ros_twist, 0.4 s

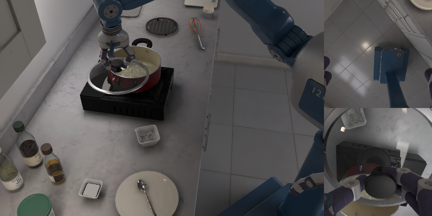R 545 -525 291, -10 -11 -99, 85 -52 -3, 20, tips 0 -20 144, 12 13 145, -12 21 145. L 548 225 445, 0 0 -100, 0 -100 0, 126, tips 0 75 145, 12 -74 147, -12 -74 147. Camera 912 268 935, -40 -59 -70, -83 56 0

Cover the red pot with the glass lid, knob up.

right_twist: {linear: {x: -0.147, y: -0.130, z: -0.037}, angular: {x: 0.11, y: -0.03, z: -0.84}}
right_gripper: {position: 0.005}
right_thumb: {thumb_x: 0.000, thumb_y: 0.000, thumb_z: 0.000}
right_index: {index_x: 0.000, index_y: 0.000, index_z: 0.000}
right_middle: {middle_x: 0.000, middle_y: 0.000, middle_z: 0.000}
left_twist: {linear: {x: 0.000, y: 0.000, z: 0.000}, angular: {x: 0.00, y: 0.00, z: 0.00}}
left_gripper: {position: 0.126}
left_thumb: {thumb_x: 0.000, thumb_y: 0.000, thumb_z: 0.000}
left_index: {index_x: 0.000, index_y: 0.000, index_z: 0.000}
left_middle: {middle_x: 0.000, middle_y: 0.000, middle_z: 0.000}
